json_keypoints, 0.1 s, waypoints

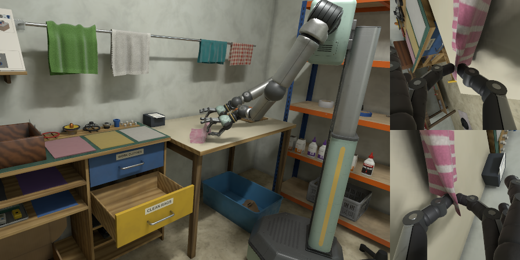R 691 -142 834, 74 33 -58, 54 22 81, 0, tips 0 -11 144, 23 78 145, 0 7 146, -23 78 145. L 582 101 832, 74 34 -58, -53 -23 -82, 1, tips 0 11 144, 23 -88 141, 0 -8 146, -23 -78 145. Base. Camera 76 1495 1286, 38 -88 -29, -91 -41 6
{"right": {"points": [602.4, -181.4, 904.0, 686.0, -143.8, 825.9, 696.8, -139.4, 842.2], "thumb": [0.0, -10.7, 143.9], "index": [23.0, 78.1, 144.8], "middle": [0.0, 6.8, 145.6], "ring": [-23.0, 77.7, 144.7]}, "left": {"points": [492.4, 59.8, 901.4, 576.2, 98.1, 823.9, 587.0, 102.9, 840.7], "thumb": [0.0, 10.7, 144.2], "index": [23.0, -87.9, 140.8], "middle": [0.0, -7.6, 145.5], "ring": [-23.0, -78.0, 144.6]}, "base": [0.0, 0.0, 0.000]}

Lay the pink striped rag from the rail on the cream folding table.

{"right": {"points": [583.4, -190.7, 888.0, 667.4, -152.8, 810.5, 678.4, -148.1, 827.5], "thumb": [0.0, -1.8, 139.9], "index": [23.0, 78.2, 144.7], "middle": [0.0, -6.2, 139.6], "ring": [-23.0, 78.3, 144.9]}, "left": {"points": [473.8, 52.4, 885.7, 558.1, 90.6, 808.6, 568.9, 95.3, 825.4], "thumb": [0.0, 1.6, 140.1], "index": [23.0, -89.1, 140.3], "middle": [0.0, 6.1, 139.4], "ring": [-23.0, -78.4, 144.4]}, "base": [0.3, 0.8, 0.000]}
